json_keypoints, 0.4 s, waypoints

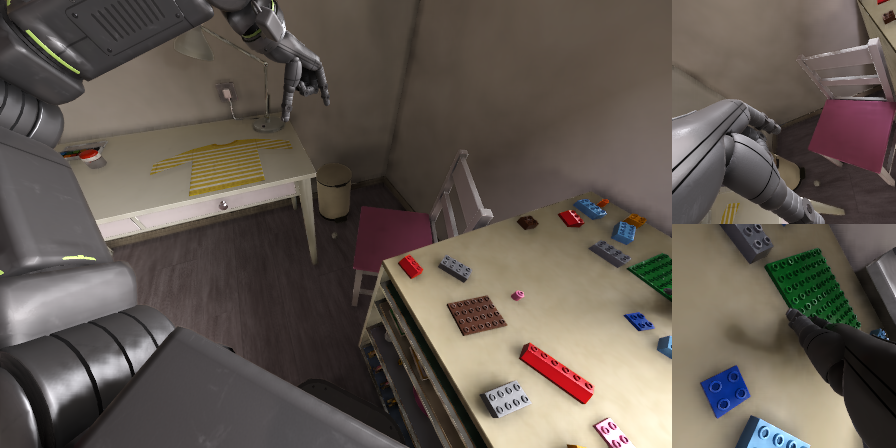R 506 -521 836, -27 6 -96, 79 -56 -26, 26, tips 46 87 63, 23 121 81, 4 131 83, -15 119 85, -33 103 72. L 509 249 1121, 0 0 -100, -92 39 0, 61, tips 13 11 103, 13 -89 104, 5 -36 63, -8 -34 56, -18 -33 50. Base. Head 23 48. Camera 125 30 1289, 61 26 -75, 39 -92 0
{"right": {"points": [539.0, -528.2, 950.8, 488.1, -507.7, 841.6, 524.3, -533.4, 829.6], "thumb": [46.3, 87.2, 62.7], "index": [22.5, 120.6, 81.2], "middle": [3.7, 131.0, 82.8], "ring": [-14.8, 119.1, 85.2], "little": [-33.2, 102.9, 71.9]}, "left": {"points": [508.8, 249.1, 1240.8, 472.1, 264.7, 1120.6, 546.3, 233.2, 1121.0], "thumb": [12.7, 10.6, 103.2], "index": [12.9, -88.9, 103.9], "middle": [5.4, -36.4, 62.8], "ring": [-8.4, -33.6, 55.7], "little": [-18.3, -33.0, 50.4]}, "base": [0.0, 0.0, 0.000], "head": [0.396, 0.844]}

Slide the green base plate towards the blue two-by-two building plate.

{"right": {"points": [486.6, -504.6, 950.4, 435.1, -483.5, 841.8, 470.1, -508.3, 829.6], "thumb": [46.9, 86.9, 62.4], "index": [22.6, 120.3, 81.3], "middle": [3.7, 127.5, 87.3], "ring": [-14.3, 121.8, 81.6], "little": [-33.2, 103.0, 71.8]}, "left": {"points": [509.3, 249.0, 1240.7, 472.5, 264.5, 1120.5, 546.8, 233.1, 1120.8], "thumb": [12.6, 10.4, 103.3], "index": [13.5, -89.1, 104.2], "middle": [5.3, -36.6, 63.3], "ring": [-8.7, -33.7, 56.3], "little": [-18.0, -32.7, 51.0]}}
